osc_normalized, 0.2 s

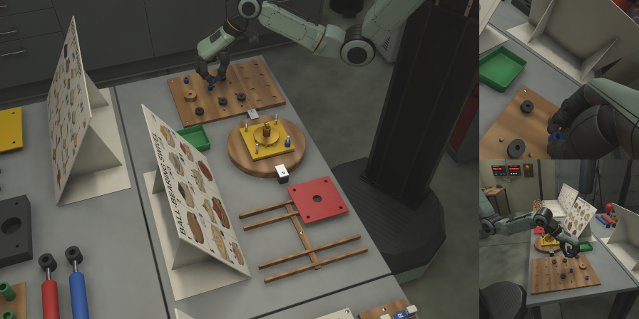R 427 -506 88, 0 0 -100, 82 -58 1, 7, tips 19 42 148, 31 68 150, 8 69 150, -14 49 71. Base. Camera 1275 382 1071, -49 -45 -75, -67 75 -2

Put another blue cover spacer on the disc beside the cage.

[0.078, 0.191, 0.150, 0.011, 0.001, -0.015, 1.00, 0.000, 0.000, 0.000, 0.000, 0.000, 0.000, 0.000, 0.000, 0.000, 0.000, 0.001, -0.010, 0.000, 0.000, 0.000]
